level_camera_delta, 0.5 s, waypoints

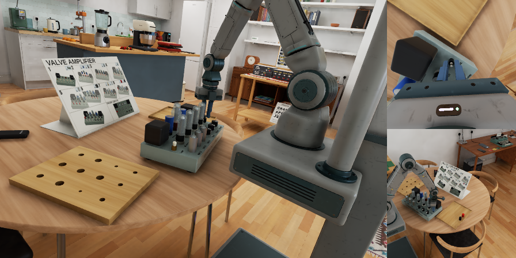R 93 304 1002, 0 100 0, 95 0 31, 15. Base. Camera 1128, 5 35 93, 99 -13 0

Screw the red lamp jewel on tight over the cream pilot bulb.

R498460507500489500527 B500500500
